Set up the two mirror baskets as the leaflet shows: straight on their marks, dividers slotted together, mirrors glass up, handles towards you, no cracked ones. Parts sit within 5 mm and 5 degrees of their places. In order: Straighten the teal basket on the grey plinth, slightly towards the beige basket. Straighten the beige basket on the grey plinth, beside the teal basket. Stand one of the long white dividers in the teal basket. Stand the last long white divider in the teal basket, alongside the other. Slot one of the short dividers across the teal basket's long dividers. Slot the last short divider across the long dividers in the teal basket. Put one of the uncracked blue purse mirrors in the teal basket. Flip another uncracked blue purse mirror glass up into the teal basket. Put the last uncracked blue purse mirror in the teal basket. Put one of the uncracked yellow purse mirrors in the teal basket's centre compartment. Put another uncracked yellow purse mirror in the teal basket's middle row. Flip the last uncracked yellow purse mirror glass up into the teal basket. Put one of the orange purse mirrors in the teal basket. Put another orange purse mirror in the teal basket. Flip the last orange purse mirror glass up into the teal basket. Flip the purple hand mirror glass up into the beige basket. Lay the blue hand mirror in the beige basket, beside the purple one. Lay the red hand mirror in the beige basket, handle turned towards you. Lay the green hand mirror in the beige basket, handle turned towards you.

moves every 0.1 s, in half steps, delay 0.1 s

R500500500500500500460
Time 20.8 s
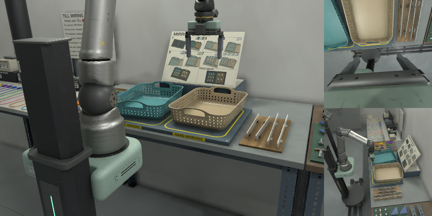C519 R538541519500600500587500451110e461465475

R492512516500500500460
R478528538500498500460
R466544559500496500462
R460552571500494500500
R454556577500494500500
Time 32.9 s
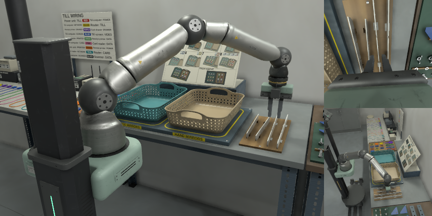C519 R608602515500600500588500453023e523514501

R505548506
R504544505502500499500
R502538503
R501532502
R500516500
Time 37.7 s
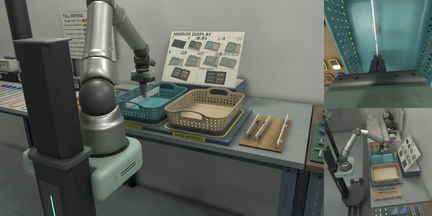C519 R475601594500600500587500452002e446490526

R502504499
R502528499
R502554499
R500554500
R500538500
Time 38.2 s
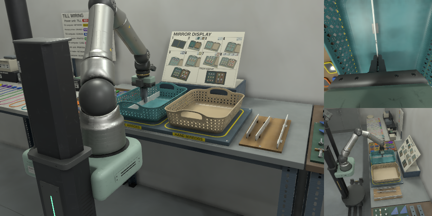C519 R475610594500600500587500452002e446494530

R500518500
R500506500499500498516
hold
R500500500500500500500
hold
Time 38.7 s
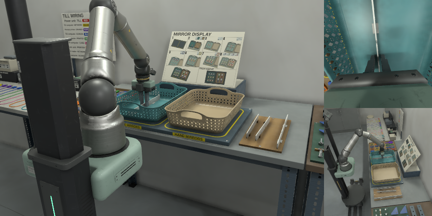C519 R475612594500600500588499452018e446495531

hold
hold
R500466500
R508436497500500500504e493470473
R535434480
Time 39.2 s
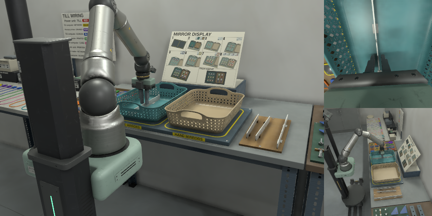C519 R475607594500600500587500452018e446494530

R563448464
R581460452
R586468448
R589474449
R590478447
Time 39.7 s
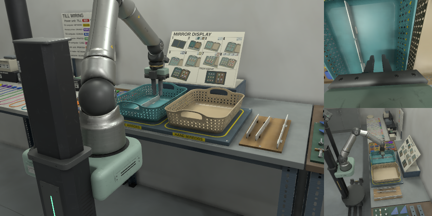C519 R497594581500600500587500452022e455484519

R592484446
R590490447e537496486
R590494447e537500490
R592498446e541502492
R593500448
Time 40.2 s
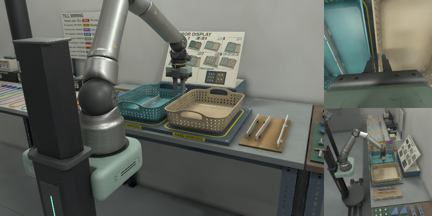C519 R520591567500600500588500452022e464482515

R590500447
R592500446
R592500446
R590502447
R592500446
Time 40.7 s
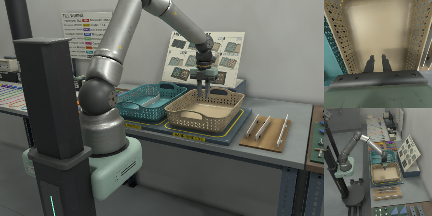C519 R548591551500600500588500452022e481485513

R592500446
R592500446
R592502446e554528493
R592502446e556532492
R592506446e559536487
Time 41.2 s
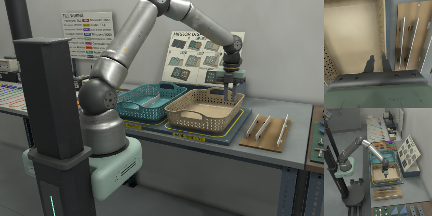C519 R572591537500600500588500452022e494491510

R592512446
R589518449
R589520449
R590524447
R590526447
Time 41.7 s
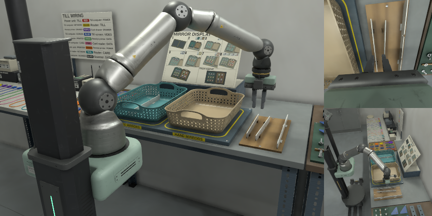C519 R597595522500600500588500452022e512503505

R587530450
R581534454
R552546470
R521550488
R504532499
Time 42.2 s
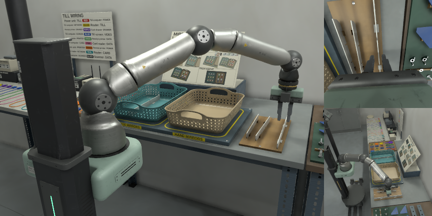C519 R616606511499600500588500452022e530523497

hold
hold
hold
hold
R498514501
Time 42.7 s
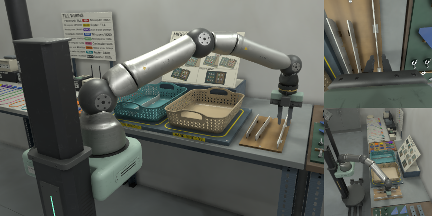C519 R616609511500600500588500452022e531525497

R498528501
R498532501
R500524500
R500514500
hold
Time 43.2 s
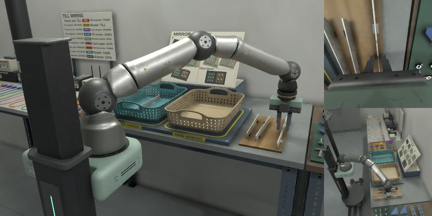C519 R616615511500600500588500452022e531527497

hold
hold
R500500500500500500478
hold
hold
hold
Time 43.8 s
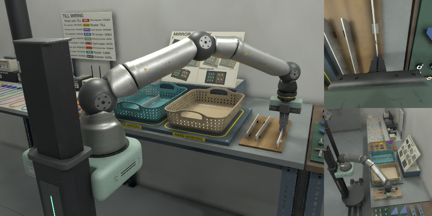C519 R616615511500600500588500452002e531528497

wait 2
R500468500
R497438502e484468504
R470432517
R443444534
R425452544
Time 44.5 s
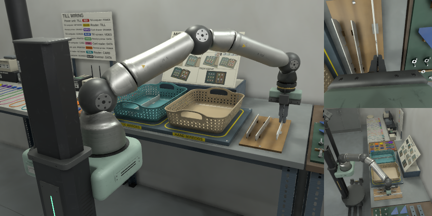C519 R614605513500600500587500452002e528520499

R418462547
R416466551
R416466551
R415468549
R415470549
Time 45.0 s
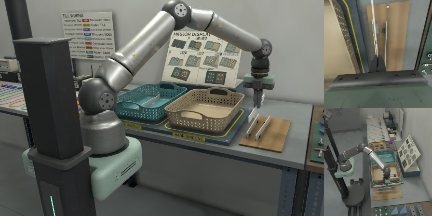C519 R591594526500600500587500452002e510500506

R414474552e432460519
R414480552
R413488553
R411492551
R411496551
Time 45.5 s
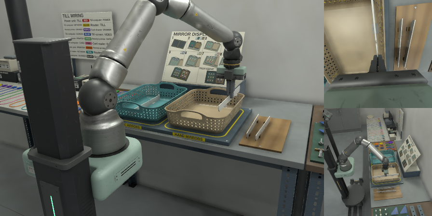C519 R567588540500600500587500452002e491489510

R410500553
R413500553
R413500553
R411500551
R410500553e448490510
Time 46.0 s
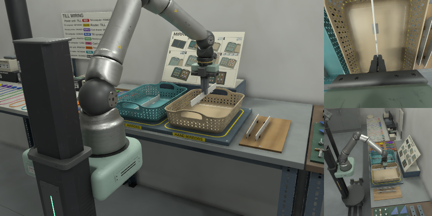C519 R540587557500600500587500452002e474482512

R410500553
R410500553
R414502552
R412506553
R413512553
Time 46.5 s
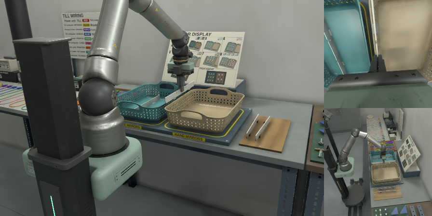C519 R517587570500600500587500451002e464481514

R414520552
R417528550
R422536546e464520528
R451544528e475522528
R481548511
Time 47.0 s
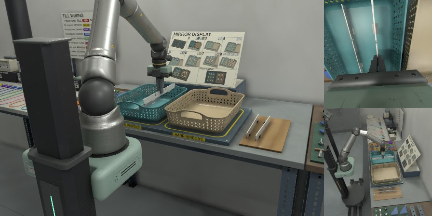C519 R494594584500600500587500452002e454485520

R497532502
hold
hold
hold
R502528499
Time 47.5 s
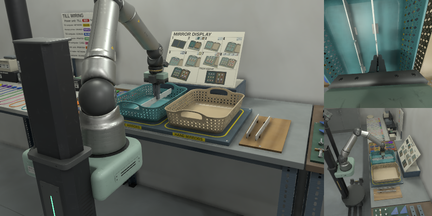C519 R491601585500600500587500452002e453488524

R502556499
R500554500
R500536500
R500518500
R500506500500500500516
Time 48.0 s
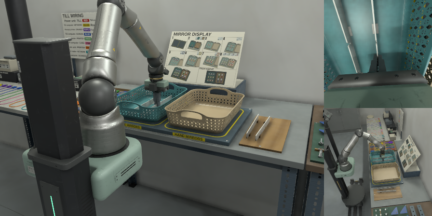C519 R491611585500600500587500452002e455492528

hold
hold
R500500500
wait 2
R500468500
R505438496500500500504
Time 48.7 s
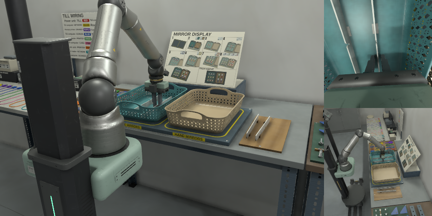C519 R491612585500600500587500452018e455493529

R526428484
R551432471
R567444459
R575458454
R583476450
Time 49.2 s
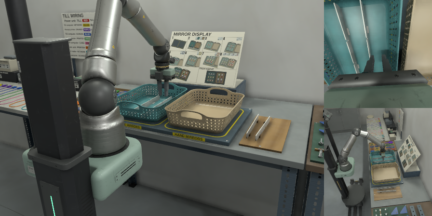C519 R501594579500600500587500452022e458484519

R587490447e533496488
R587498447
R587500450
R589500449
R588502447
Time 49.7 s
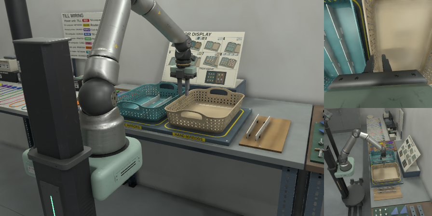C519 R525591565500600500587500452022e468483515

R586502448
R587500447
R587500447
R589500449
R587500450e548520495
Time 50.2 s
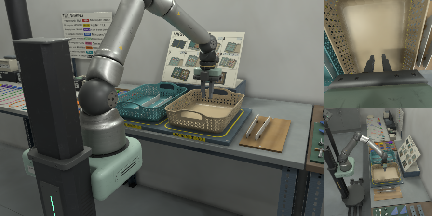C519 R549591550500600500588500452022e482485512

R586500448e548522495
R586502448
R587502447
R586510448
R583524450
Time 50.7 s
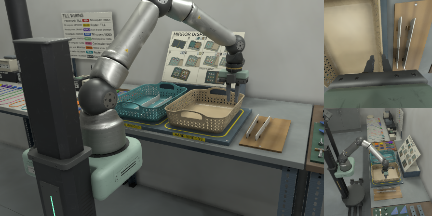C519 R574591536500600500588500452022e497492509

R571546459
R554566469
R530568481
R511554492
R502530499
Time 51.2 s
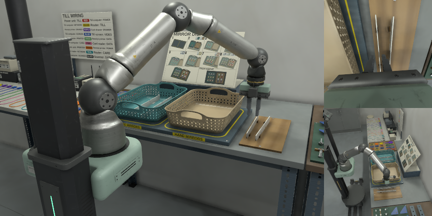C519 R591606525500600500588500452022e513506507

hold
hold
hold
hold
R500514500
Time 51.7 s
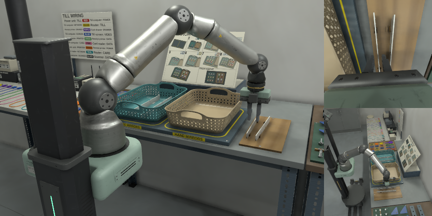C519 R591609525500600500588500452022e514506508

R500528500
R501530502
R500524500
R500514500
R500506500
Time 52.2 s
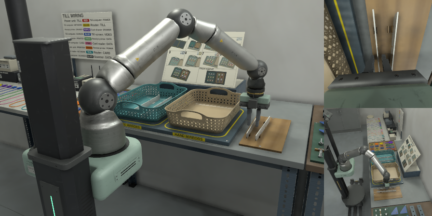C519 R591615525500600500587500452022e515509508

R500500500e496502505
Re496502505
hold
R500500500500502500478
hold
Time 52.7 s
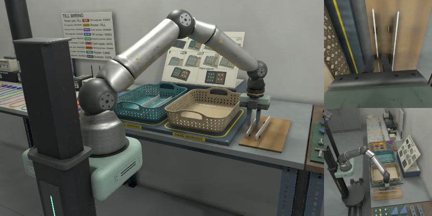C519 R591615525500600500587500451022e515510509

hold
hold
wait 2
R500468500
R498434501
R485414511502506499500
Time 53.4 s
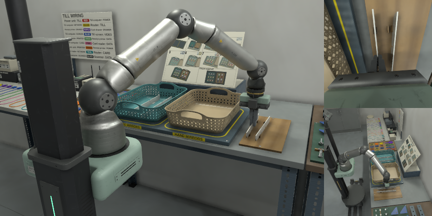C519 R591610525500600500587500451002e513506508

R472410520500512500500
R458412530498518501500
R448426537500522500500
R433458548500528500500
R422486559500534503500e441478530
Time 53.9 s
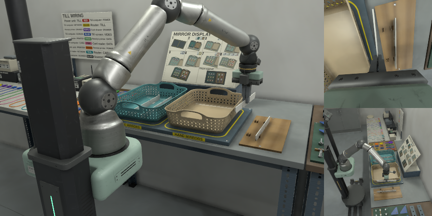C519 R580588533501600500578499438002e498493509

R418500564500538503500e438484534
R417502562500538500500e439484529
R417500560500536500500e439486524
R417502562500536500500
R417502562500538500500
